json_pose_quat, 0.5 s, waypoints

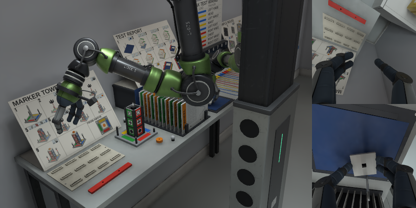R 338 -370 26, 0 0 -100, -97 -25 0, 54, tips 0 -36 145, 12 35 147, -12 36 147. L 329 467 263, 29 11 -95, -35 94 0, 49, tips 0 34 145, 12 -33 147, -12 -33 147. Base. Camera -462 914 715, 61 -67 -43, -76 -65 -6
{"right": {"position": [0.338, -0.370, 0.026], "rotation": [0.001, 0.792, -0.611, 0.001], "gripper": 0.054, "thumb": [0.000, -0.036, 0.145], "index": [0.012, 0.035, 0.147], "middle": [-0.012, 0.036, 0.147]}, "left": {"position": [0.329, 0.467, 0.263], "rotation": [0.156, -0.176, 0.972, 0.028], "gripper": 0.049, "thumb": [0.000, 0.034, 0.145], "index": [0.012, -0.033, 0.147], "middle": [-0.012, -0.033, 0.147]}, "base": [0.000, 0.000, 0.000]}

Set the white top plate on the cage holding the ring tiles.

{"right": {"position": [0.339, -0.374, 0.036], "rotation": [0.000, 0.796, -0.605, 0.004], "gripper": 0.039, "thumb": [0.000, -0.031, 0.145], "index": [0.012, 0.030, 0.146], "middle": [-0.012, 0.032, 0.147]}, "left": {"position": [0.329, 0.467, 0.262]}}
